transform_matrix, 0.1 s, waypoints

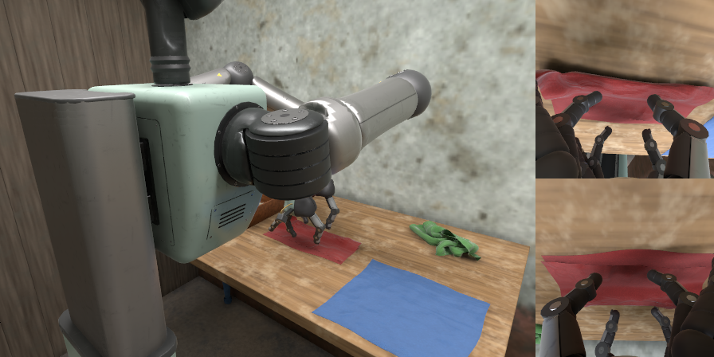R 440 -16 42, 21 -1 -98, -7 100 -2, 59, tips 0 -40 145, 23 102 129, 0 37 147, -23 103 129. L 538 5 44, -21 -4 -98, 9 -100 2, 60, tips 0 40 145, 23 -103 129, 0 -38 146, -23 -103 129. Base. Camera -295 -513 520, 72 62 -32, 65 -76 -2
right matrix: -0.976 -0.072 0.206 0.440 -0.076 0.997 -0.009 -0.016 -0.205 -0.025 -0.979 0.042; gripper: 0.059; thumb: 0.000 -0.040 0.145; index: 0.023 0.102 0.129; middle: 0.000 0.037 0.147; ring: -0.023 0.103 0.129
left matrix: 0.974 0.087 -0.207 0.538 0.080 -0.996 -0.042 0.005 -0.210 0.024 -0.977 0.044; gripper: 0.060; thumb: 0.000 0.040 0.145; index: 0.023 -0.103 0.129; middle: 0.000 -0.038 0.146; ring: -0.023 -0.103 0.129
base: 0.000 0.000 0.000

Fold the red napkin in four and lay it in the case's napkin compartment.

right matrix: -0.977 0.006 0.212 0.438 0.001 1.000 -0.026 -0.008 -0.212 -0.025 -0.977 0.025; gripper: 0.060; index: 0.023 0.103 0.129; middle: 0.000 0.038 0.147
left matrix: 0.976 0.017 -0.219 0.535 0.012 -1.000 -0.027 -0.001 -0.219 0.024 -0.975 0.027
